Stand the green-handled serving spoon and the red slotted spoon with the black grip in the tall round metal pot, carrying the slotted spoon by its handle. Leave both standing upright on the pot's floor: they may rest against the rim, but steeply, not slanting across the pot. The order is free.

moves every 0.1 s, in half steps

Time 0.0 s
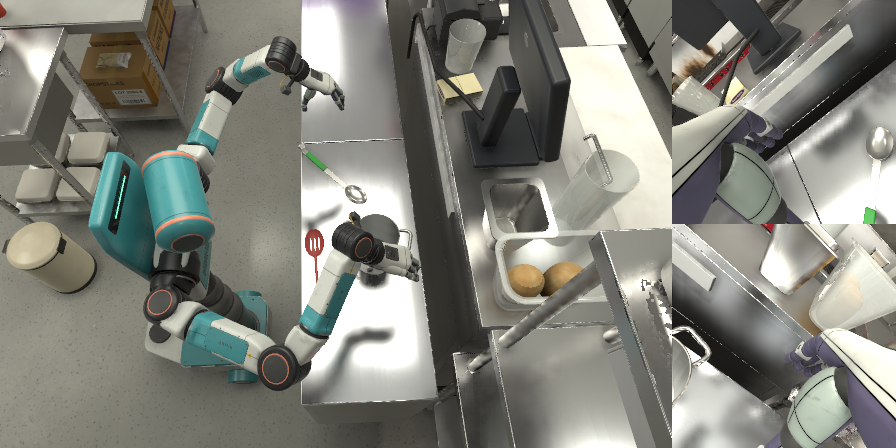C562 R527770361500600500600500505093t515490622i521603619m504605623r487605619l472601598e463761298 L479763490500600500400500495093t515510622i521397619m504395623r487394619l472398598e398768516

hold
R490508498t500504500i500497501m500496500r500496500l500498501
R473524498t500507500i500494502m500493500r500493500l500495503
R455542495t500510500i500491503m500490500r500490500l500493504 L498498499
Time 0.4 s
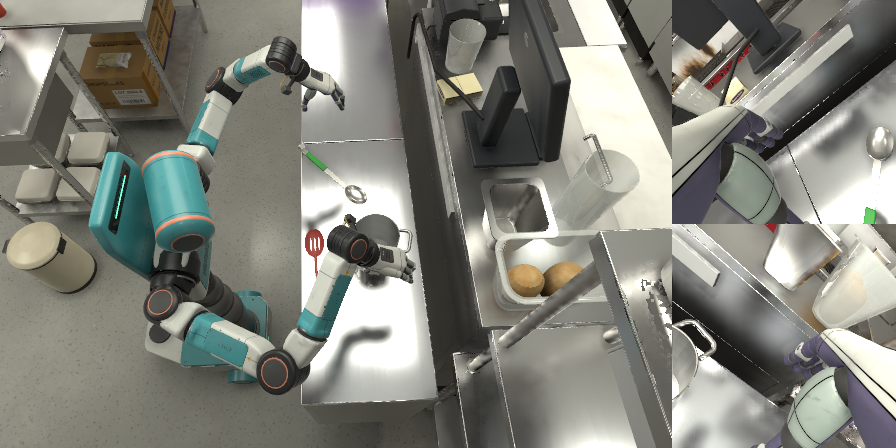C562 R523774361500600500600500505089t515496622i521599620m504600623r488600620l472598600e462763296 L480763490500600500400500495093t515510622i521397619m504395623r487394619l472398598e398768516

R438556493500498500500t500510500i500490503m500489500r500490500l500493503
R432562492t500511500i500489502m500489500r500490500l501493503
R430564492t500511500i500489501m500489500r500489500l501493503
R429564493499498502500t500510500i500489501m500489500r500489500l500494502
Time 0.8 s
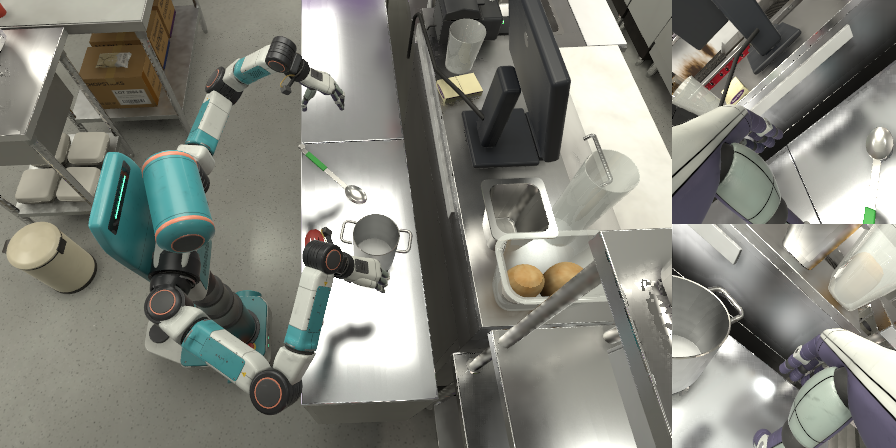C562 R508788359501600500600499506062t515509622i521585623m504586623r488586620l472589604e458771286 L479763490500600500400500495093t515510622i521397619m504395623r487394619l472398598e399768516

R429564493t500507500i500494500m500489500r500489500l500493502e474528462
R430564492500498500500t500506500i500495500m500495500r500496500l500492502e472526463
R430564492t500505500m500496500r500496500e473528465
R431564494501498503500t500499500i499500500m500499500l500496501
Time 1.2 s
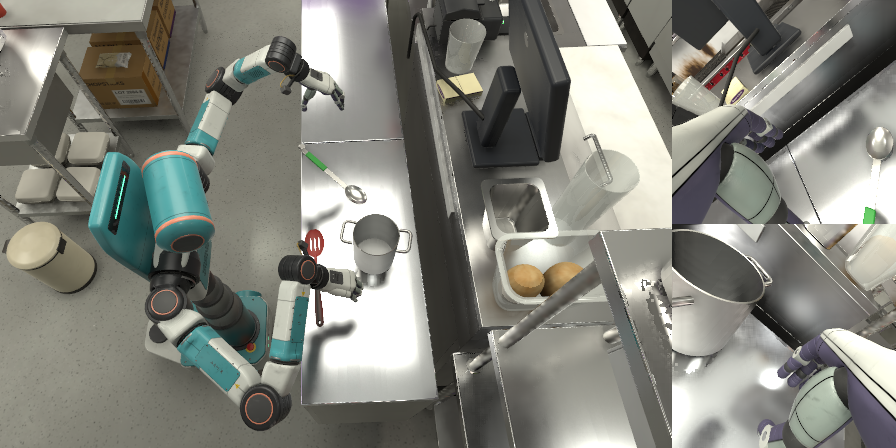C562 R495801358501600500600499507048t515516622i521579623m504578623r488579620l472581606e452778278 L479763490500600500400500495093t515510622i521397619m504395623r487394619l472398598e399768516

R433566495t500505499i500494500m500495499
R436568494499498502500t500498500i500498500m500499500
R440572493t500501500
R451570493500498500500t500507499i500496500m500499500
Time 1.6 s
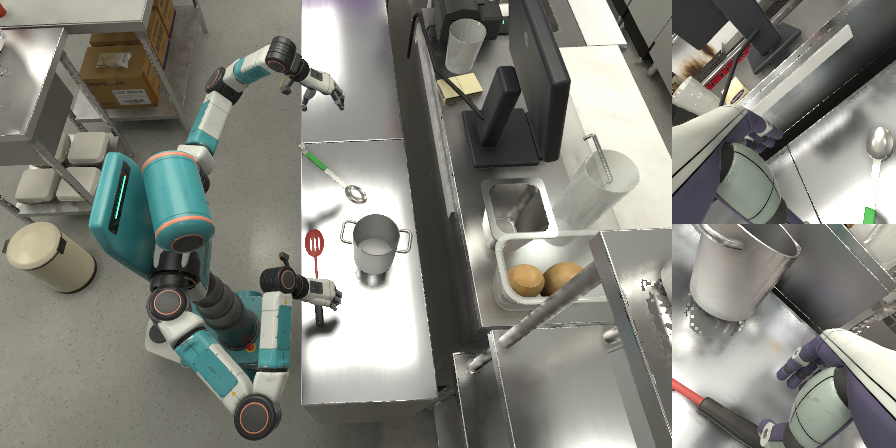C562 R479819356500600500600500509045t515517622i521577623m504576623r488577620l472580607e446785273 L479763490500600500400500495093t515510622i521397619m504395623r487394619l472398598e399768516

R467564497t500502500i500501500m500501500
R481552499i500501500
R492538499499500502500
R498522499
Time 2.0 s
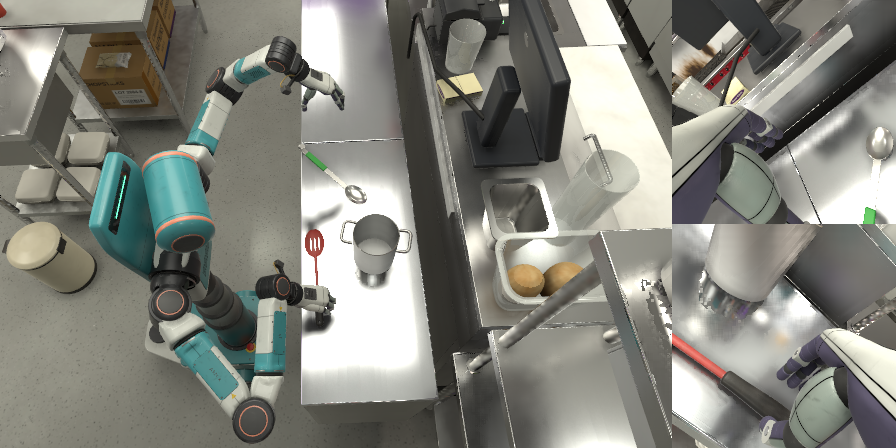C562 R475829356500600500600500509043t515519622i521577623m504577623r488577620l472580607e443792271 L479763490500600500400500495093t515510622i521397619m504395623r487394619l472398598e399768516

hold
hold
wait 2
R498512499t500502500i500497500m500498500r500497500l500497501
R499524497t500504500m500499500
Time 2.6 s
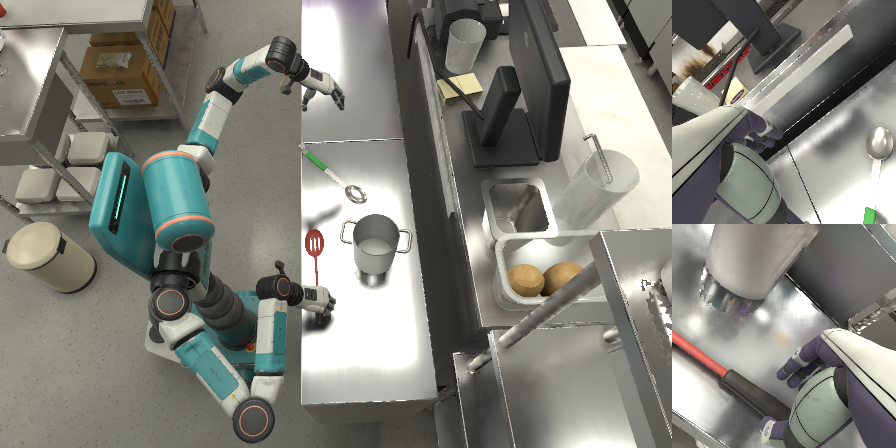C562 R475831356500600500600500509043t515519622i521576623m504576623r488577620l472579607e442793271 L479763490500600500400500495093t515510622i521397619m504395623r487394619l472398598e399768516

R499526497t501513497i500493499m500497499e492504493
R501522498t500501500i500498500m500499500
R500516500i500501500m500499500
R498512499
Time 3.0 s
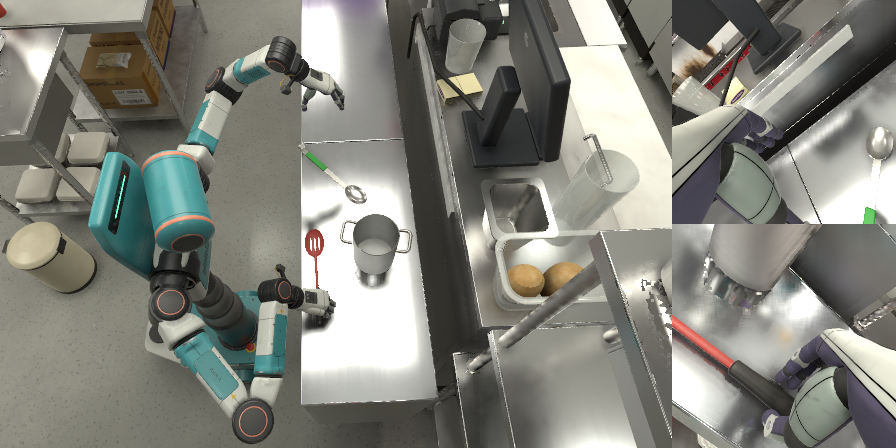C562 R475836356500600500600500509035t515524622i521573623m504574623r488575620l472577607e441794271 L479763490500600500400500495093t515510622i521397619m504395623r487394619l472398598e398768516

hold
hold
R500500500t500502500i500499500m500499500r500497500l500498500
Rt500505500i500495500m500496500r500494500l500494500
Rm500496500r500494500l500495500
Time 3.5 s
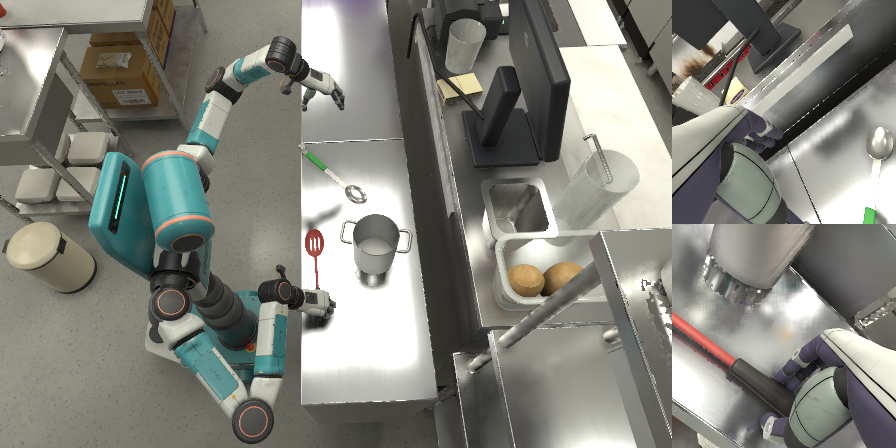C562 R475836356500600500600500509034t515523622i521572623m504573623r488572620l472574608e441795271 L479763490500600500400500495093t515510622i521397619m504395623r487394619l472398598e398768516

Rt500504500i500495500m500496500r500494500l500494500
Rt500504500i500495500m500496500r500494500l500493500
Rt500504500i500495500m500496500r500494500
Rt500504500i500495500m500496500r500493500l500494500
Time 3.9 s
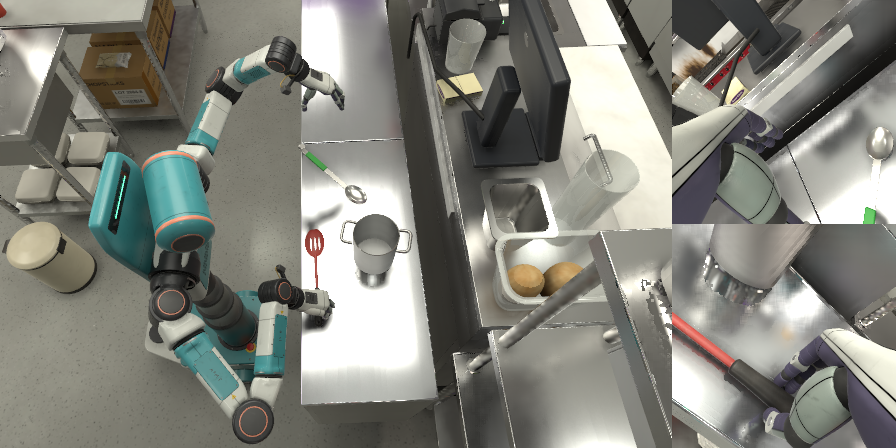C562 R475836356500600500600500509024t515528622i521566623m504568623r488565620l472566608e441795271 L479763490500600500400500495093t515510622i521397619m504395623r487394619l472398598e398768516

Rt500499500i500495499m500496500r500499499
Ri500497499m500496500l500496500
Ri500499500m500496500l501497500
Ri500502500m500496500l501497500
